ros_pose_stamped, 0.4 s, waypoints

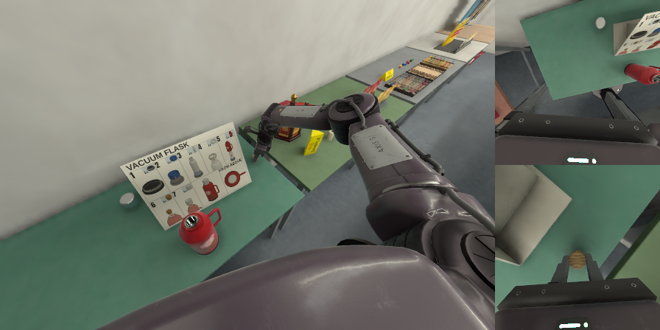R 641 -232 37, 13 23 -97, 87 -50 0, 31. L 340 475 469, 0 0 -100, 0 -100 0, 110. Base. Head -18 52. Camera 128 -22 678, 58 -19 -79, -31 -95 0
right_pose: {position: {x: 0.6409, y: -0.2324, z: 0.0374}, orientation: {x: -0.859, y: -0.495, z: -0.113, w: 0.066}}
right_gripper: {position: 0.0310}
left_pose: {position: {x: 0.3397, y: 0.4747, z: 0.4692}, orientation: {x: 1.000, y: 0.000, z: -0.001, w: 0.001}}
left_gripper: {position: 0.1100}
base: {forward: 0.0000, left: 0.0000, turn_left: 0.000}
head: {pan: -0.313, tilt: 0.908}

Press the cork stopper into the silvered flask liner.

right_pose: {position: {x: 0.5552, y: -0.1947, z: 0.1471}, orientation: {x: -0.859, y: -0.495, z: -0.114, w: 0.066}}
right_gripper: {position: 0.0000}
left_pose: {position: {x: 0.3389, y: 0.4743, z: 0.4696}, orientation: {x: 1.000, y: 0.000, z: -0.001, w: 0.001}}
base: {forward: 0.0001, left: 0.0001, turn_left: -0.001}
head: {pan: -0.310, tilt: 0.908}
